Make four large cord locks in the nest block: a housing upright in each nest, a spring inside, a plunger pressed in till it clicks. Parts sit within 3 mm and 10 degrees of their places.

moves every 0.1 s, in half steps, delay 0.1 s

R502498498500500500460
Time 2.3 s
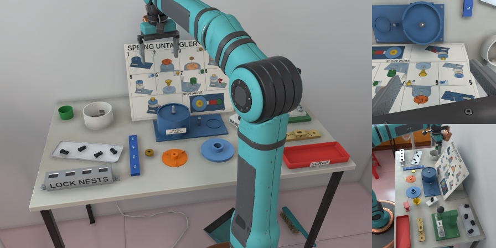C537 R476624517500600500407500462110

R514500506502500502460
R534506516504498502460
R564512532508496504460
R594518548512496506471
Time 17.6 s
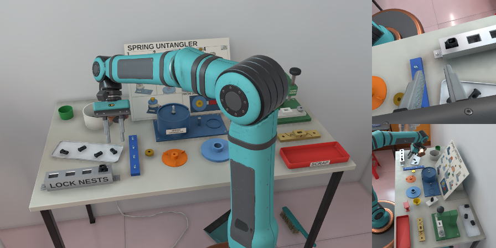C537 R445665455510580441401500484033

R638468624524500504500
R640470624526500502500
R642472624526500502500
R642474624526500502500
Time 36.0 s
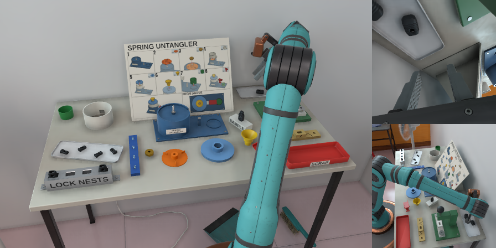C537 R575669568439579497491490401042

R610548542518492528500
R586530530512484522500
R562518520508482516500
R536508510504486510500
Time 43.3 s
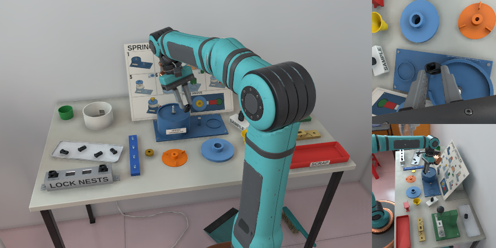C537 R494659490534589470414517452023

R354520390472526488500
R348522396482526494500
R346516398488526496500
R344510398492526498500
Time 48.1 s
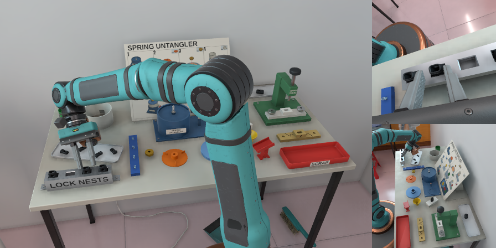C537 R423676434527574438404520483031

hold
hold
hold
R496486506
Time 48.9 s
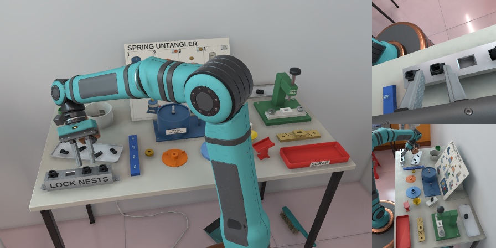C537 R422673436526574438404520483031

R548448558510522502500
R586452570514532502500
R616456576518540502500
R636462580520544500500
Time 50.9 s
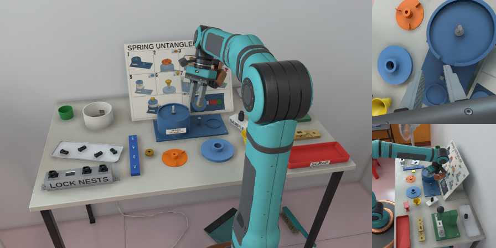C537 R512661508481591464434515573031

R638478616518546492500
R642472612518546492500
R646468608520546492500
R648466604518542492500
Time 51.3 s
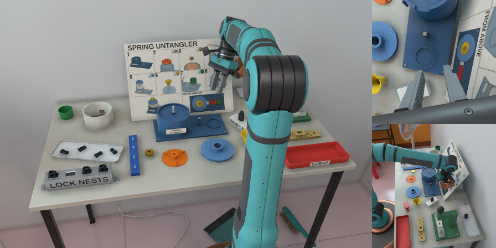C537 R530659523477594475450511586031

R650468602516540492500
R642478608514536490500
R632496620514536490500
R616522632512538488500
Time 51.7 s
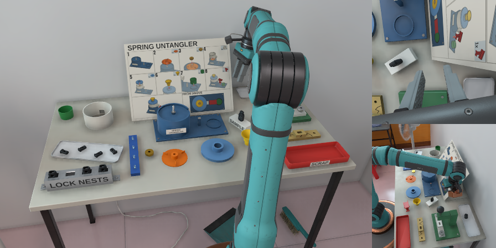C537 R555654541477597489472504596031

R604550634512540486500
R590582624510544484500
R580606604508546482500
R568616574504546484500
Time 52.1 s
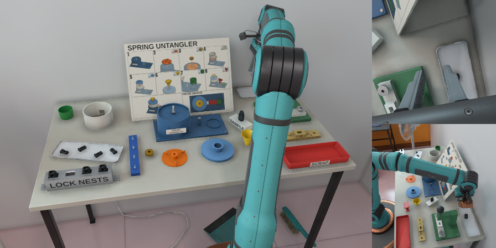C537 R570661561482598499493500600031

R558612544500542484500
R546594522498534488500
R534572508498526490500
R520542502
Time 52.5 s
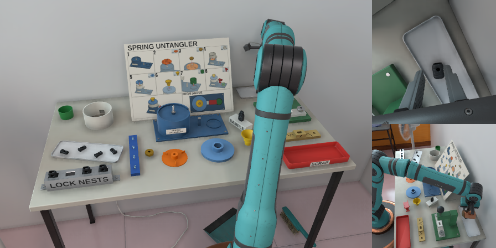C537 R579676568489599502512500599031

hold
hold
hold
hold
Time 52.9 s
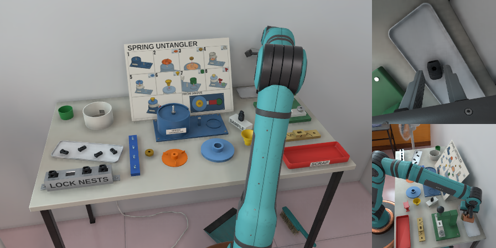C537 R581682568491600502519500598031

R500498498
hold
hold
R498498498
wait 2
R496506496
R496516496
R496524498
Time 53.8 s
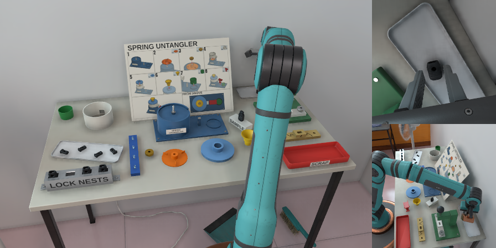C537 R581682568491600502519500598031

R498526498
R498524498
R498520498
hold
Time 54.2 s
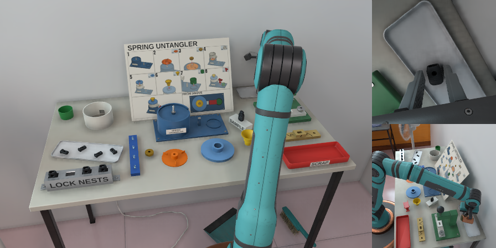C537 R581687568491600502519500598031

hold
hold
hold
R500498498500500500495
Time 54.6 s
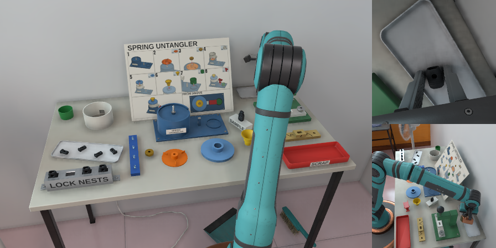C537 R581688568491600502519500598031

hold
R500496498500500500495
hold
R498496498500500500495
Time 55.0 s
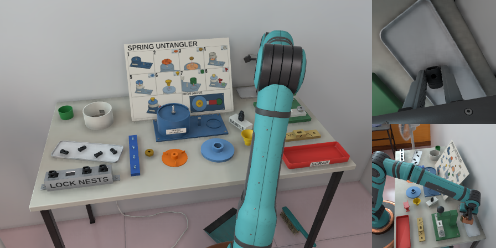C537 R581688568491600502519500598024

hold
R498498498500500500495
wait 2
R510482500500496500500
R524472502500490498500
R548470506500482498500
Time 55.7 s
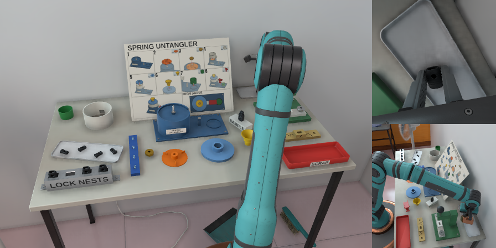C537 R581688569491600501518500598024

R570478510500474500500
R586488514500468500500
R592492516500466500500
R592496516502464500500
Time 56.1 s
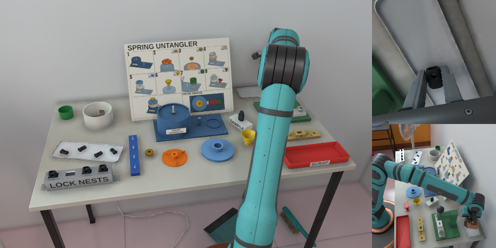C537 R591685570491600500505500600024

R588498514502466500500
R576504512502470500500
R560512508500476498500
R540516506
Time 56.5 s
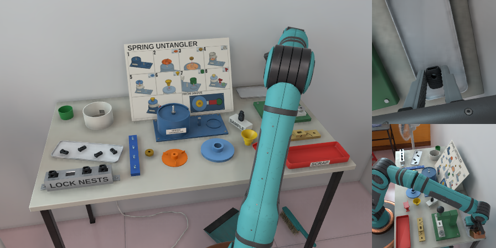C537 R605686573491600499486500599024

R522518502500492498500
hold
hold
hold
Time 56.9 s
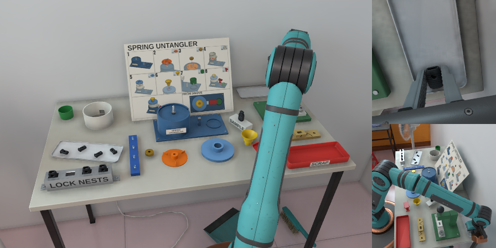C537 R608688574492600499483500599024

R500498498
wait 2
R500498498500500500510
R500498498500500500509
hold
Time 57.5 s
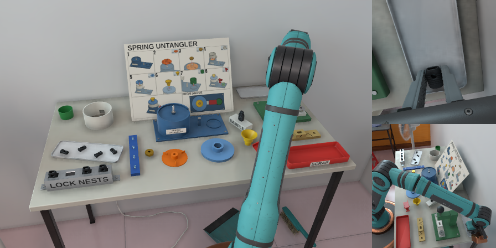C537 R608688574492600498483500599033

R498496498
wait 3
R500490498500500498500
R500484498502500494500
R500478498504500482500
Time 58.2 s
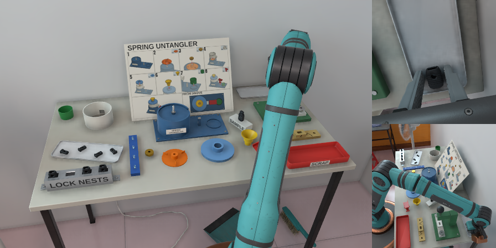C537 R608688574492600498483500599033

R498476498506500468500
R498480496508500452500
R498480496512498438500
R498482498514498426500
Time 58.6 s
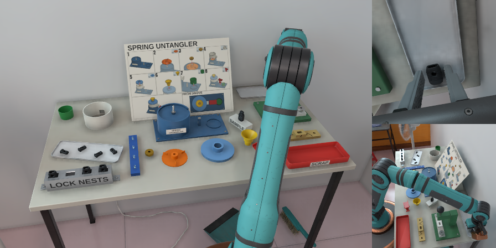C537 R608685574508600501483500599033

R498486498516498420500
R498488500516498424500
R498494500514498430500
R498498500510498444500
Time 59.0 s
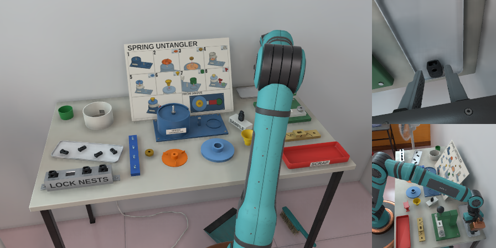C537 R608684573546589508482500598033

R498504500508500458500
R498508500
R498512498
R498512498
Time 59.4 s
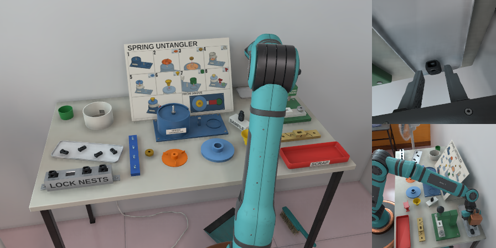C537 R608685574564576512482500598033

R500510496
hold
hold
hold
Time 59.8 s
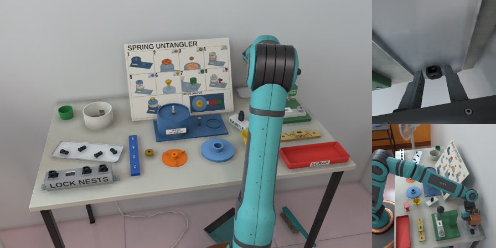C537 R608687574565575512482500598033

hold
R498498498500500500495
hold
R498496498500500500495
R500496498500500500495
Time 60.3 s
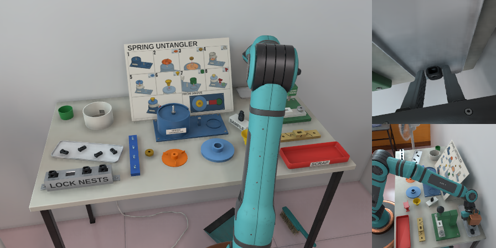C537 R608687574564576512482500598028

R500496498500500500495
hold
R500496498500500500495
R498496498500500500504
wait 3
R500482498
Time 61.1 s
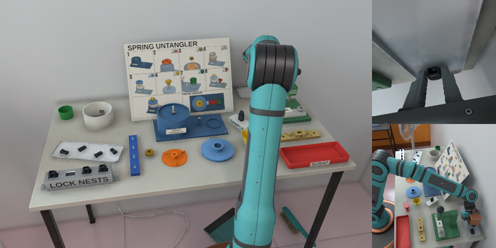C537 R608687574564576511482500598024

R498466498
R494448496500498502500
R486438494500496506500
R466428488498490514500
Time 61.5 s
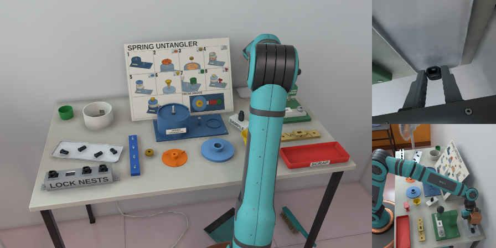C537 R608682574564576512482500598024

R444422482494484524500
R420416468488472536500
R400418452484458542500
R388434430484446542500
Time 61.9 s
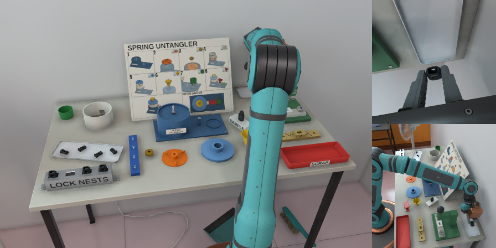C537 R598670570550585514470502595024

R380454410484434536500
R372478396486426526500
R364496390488418518500
R360508386490410512500
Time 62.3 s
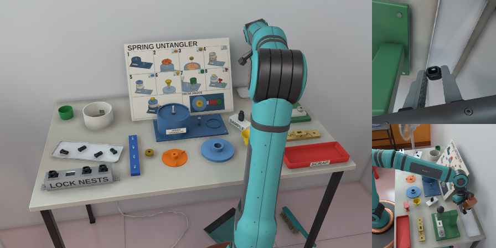C537 R582665558532593520443502582024

R362512382492406508500
R372508378492404508500
R384504376492404508500
R390502382486406508500
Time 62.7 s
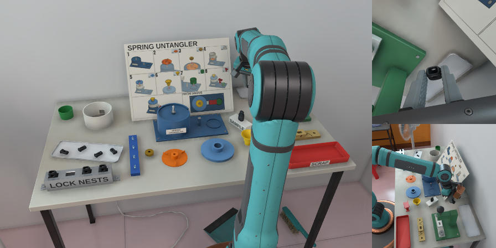C537 R562666541516595528411502546024

R388506390480408508500
R380510398470406504500
R372514400462404500500
R366508392458398494500
